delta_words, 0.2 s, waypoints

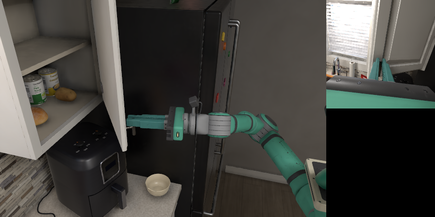R -103 435 727, -100 0 10, 10 0 100, 11. Camera 1019, 0 47 88, 100 0 0

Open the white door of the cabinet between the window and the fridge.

R right 44 away 28 tipaway 0 close 11
